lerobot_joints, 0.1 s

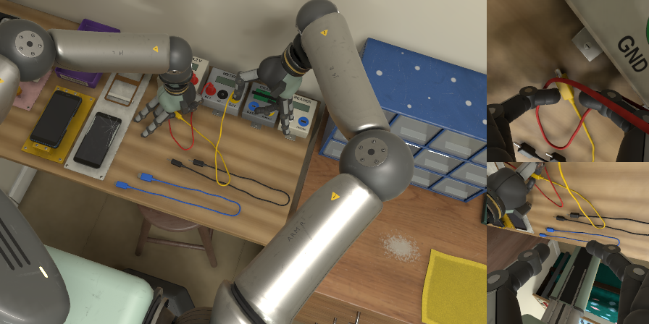R joints 111 29 -120 71 -70 52 -135, 590 -163 215, -25 43 -87, -6 -90 -43, 40, tips 0 -30 145, 23 103 129, 0 28 147, -23 102 130. L joints 95 -2 -126 63 -59 20 -68, 603 16 9, -1 1 -100, 69 -73 -1, 18, tips 0 20 129, 23 -102 130, 0 -15 128, -23 -100 131. Torso joints 741. Base. Camera 77 -232 1126, 38 4 -92, 31 -95 9
{"right_j1.pos": 110.8, "right_j2.pos": 28.8, "right_j3.pos": -120.0, "right_j4.pos": 71.0, "right_j5.pos": -69.6, "right_j6.pos": 52.3, "right_j7.pos": -135.1, "right_grip.pos": 32, "right_thumb_x.pos": 0.0, "right_thumb_y.pos": -29.7, "right_thumb_z.pos": 144.9, "right_index_x.pos": 23.0, "right_index_y.pos": 102.8, "right_index_z.pos": 129.1, "right_middle_x.pos": 0.0, "right_middle_y.pos": 28.1, "right_middle_z.pos": 146.5, "right_ring_x.pos": -23.0, "right_ring_y.pos": 101.5, "right_ring_z.pos": 130.2, "left_j1.pos": 94.5, "left_j2.pos": -1.9, "left_j3.pos": -126.5, "left_j4.pos": 62.8, "left_j5.pos": -59.0, "left_j6.pos": 19.9, "left_j7.pos": -67.8, "left_grip.pos": 14, "left_thumb_x.pos": 0.0, "left_thumb_y.pos": 20.3, "left_thumb_z.pos": 128.9, "left_index_x.pos": 23.0, "left_index_y.pos": -101.9, "left_index_z.pos": 129.9, "left_middle_x.pos": 0.0, "left_middle_y.pos": -15.0, "left_middle_z.pos": 128.0, "left_ring_x.pos": -23.0, "left_ring_y.pos": -100.4, "left_ring_z.pos": 131.1, "t1.pos": 740.7, "forward.pos": 0.0, "left.pos": 0.0, "turn_left.pos": 0.0}

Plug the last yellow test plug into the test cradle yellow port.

{"right_j1.pos": 110.9, "right_j2.pos": 28.8, "right_j3.pos": -119.9, "right_j4.pos": 71.1, "right_j5.pos": -69.6, "right_j6.pos": 52.2, "right_j7.pos": -135.0, "right_grip.pos": 32, "right_thumb_x.pos": 0.0, "right_thumb_y.pos": -30.0, "right_thumb_z.pos": 145.1, "right_index_x.pos": 23.0, "right_index_y.pos": 102.7, "right_index_z.pos": 129.2, "right_middle_x.pos": 0.0, "right_middle_y.pos": 28.7, "right_middle_z.pos": 146.6, "right_ring_x.pos": -23.0, "right_ring_y.pos": 102.4, "right_ring_z.pos": 129.7, "left_j1.pos": 94.9, "left_j2.pos": -1.1, "left_j3.pos": -126.1, "left_j4.pos": 64.1, "left_j5.pos": -59.0, "left_j6.pos": 19.6, "left_j7.pos": -67.6, "left_grip.pos": 26, "left_thumb_x.pos": 0.0, "left_thumb_y.pos": 21.2, "left_thumb_z.pos": 128.8, "left_index_x.pos": 23.0, "left_index_y.pos": -103.3, "left_index_z.pos": 129.0, "left_middle_x.pos": 0.0, "left_middle_y.pos": -30.0, "left_middle_z.pos": 137.0, "left_ring_x.pos": -23.0, "left_ring_y.pos": -103.4, "left_ring_z.pos": 128.2, "t1.pos": 740.3, "forward.pos": 0.0, "left.pos": -0.1, "turn_left.pos": 0.0}
